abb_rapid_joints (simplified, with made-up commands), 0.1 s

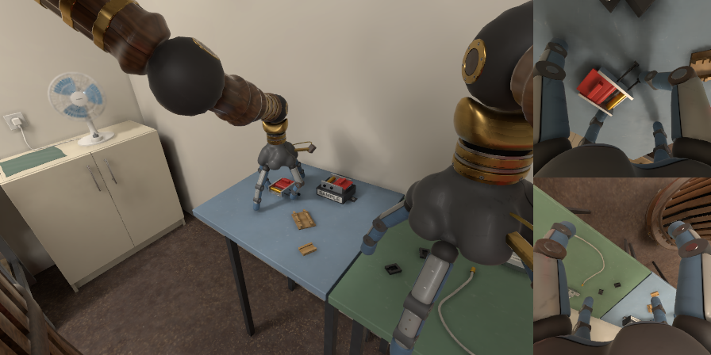R joints 92 54 -117 125 46 -92 -49, 443 -346 200, 0 0 -100, 0 100 0, 195, tips 0 -110 179, 109 0 179, 0 109 179, -109 0 179. L joints -53 47 104 76 -49 -71 61, 637 203 19, 0 0 -100, 11 -99 0, 87, tips 0 53 178, 120 0 176, 0 -53 178, -117 0 177. Torso joints 619. Camera 136 -396 529, 52 69 -50, 76 -64 -10
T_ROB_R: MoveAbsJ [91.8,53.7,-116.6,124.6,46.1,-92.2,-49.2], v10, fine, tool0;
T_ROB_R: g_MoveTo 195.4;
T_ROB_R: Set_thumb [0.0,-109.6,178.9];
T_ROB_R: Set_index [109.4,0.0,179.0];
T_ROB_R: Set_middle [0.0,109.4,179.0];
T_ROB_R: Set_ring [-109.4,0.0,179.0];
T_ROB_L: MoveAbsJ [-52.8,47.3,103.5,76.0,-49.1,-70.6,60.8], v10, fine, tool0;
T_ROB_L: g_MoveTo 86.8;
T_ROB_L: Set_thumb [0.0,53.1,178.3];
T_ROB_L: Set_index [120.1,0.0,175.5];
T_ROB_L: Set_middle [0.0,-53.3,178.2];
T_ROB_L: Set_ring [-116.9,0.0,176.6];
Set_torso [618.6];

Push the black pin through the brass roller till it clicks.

T_ROB_L: MoveAbsJ [-52.8,47.2,103.5,76.0,-49.1,-70.6,60.8], v10, fine, tool0;
T_ROB_L: g_MoveTo 37.1;
T_ROB_L: Set_thumb [0.0,29.2,169.8];
T_ROB_L: Set_index [119.4,0.0,175.9];
T_ROB_L: Set_middle [0.0,-17.8,164.2];
T_ROB_L: Set_ring [-118.4,0.0,176.3];
